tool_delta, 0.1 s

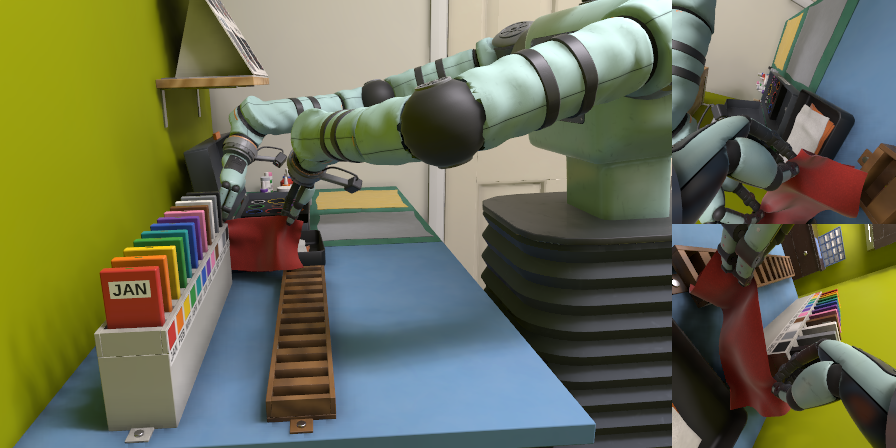R -217 233 983, -41 91 -2, 4 0 -100, 0, tips 14 41 102, 18 52 105, 4 48 104. L -89 234 958, -41 91 9, 5 12 -99, 0, tips 14 -36 103, 19 -47 105, 3 -42 105. Base. Camera 345, -1 25 97, 100 3 0

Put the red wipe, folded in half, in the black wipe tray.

R502498508500500500500t501512494i499489496m500497498 L504497508500500500500t501486494i498512495m501506497 B500500500
